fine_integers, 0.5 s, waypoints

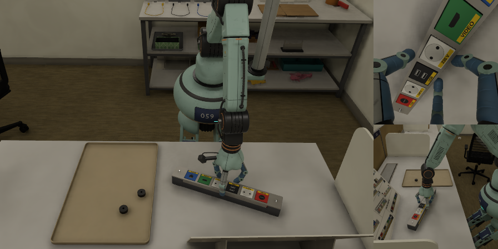R 449 24 46, 7 0 -100, -93 37 -6, 61, tips 0 -46 147, 27 22 145, -27 22 145. Base. Camera 1164 -128 855, -79 2 -62, 1 100 2
44876,2378,4639,-17286,25592,-626,6067,0,-4601,14663,2692,2153,14480,-2693,2158,14478,0,0,0

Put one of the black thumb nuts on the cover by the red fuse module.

44932,2181,5257,-17394,25515,-625,8263,0,-4958,14674,4232,2490,14615,-4234,2493,14613,-11,-16,1
